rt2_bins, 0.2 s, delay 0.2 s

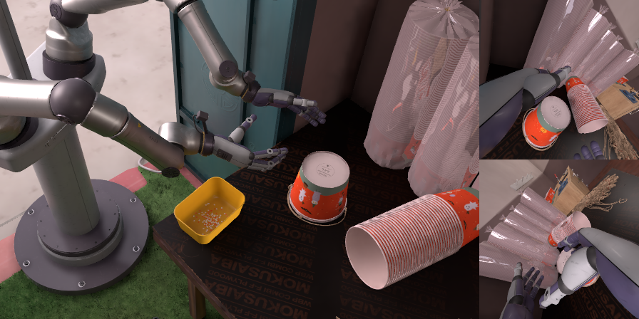R 718 37 278, 48 87 -7, 84 -48 -25, 106, tips 17 -12 136, 28 115 137, 6 116 138, -18 116 134. L 784 104 268, 72 -56 -42, -59 -81 7, 27, tips 75 -97 95, 31 -135 126, 6 -145 133, -20 -136 128. Camera 950 -874 1284, -20 61 -76, 93 37 5

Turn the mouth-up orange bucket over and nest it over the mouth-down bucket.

0 128 128 128 128 128 128 0 128 128 128 128 128 128 128 128 128 128 128 128 128 128 128 128 128 128 191 128 128 128 128 128 128 128 128 128 128 128 128
